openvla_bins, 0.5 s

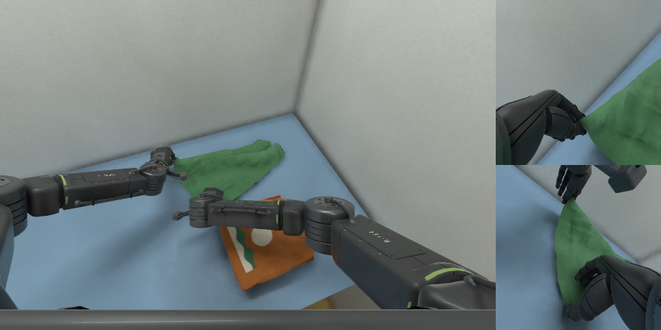R -126 139 743, 0 58 81, -1 -81 58, 42, tips 12 12 105, 17 66 105, 3 66 105, -10 67 103, -23 69 92. L -273 -15 786, -6 23 97, 15 96 -22, 0, tips 10 -35 105, 21 -38 104, 2 -43 106, -11 -38 103, -23 -39 92. Base. Head 0 54. Camera 1499, 0 -58 -82

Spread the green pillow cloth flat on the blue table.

128 125 130 128 128 128 81 128 134 128 128 121 128 128 121 128 129 120 127 128 123 128 128 128 128 128 128 128 0 128 128 128 128 128 128 128 128 128 128 128 128 128 128 128 128 128 128 128 128
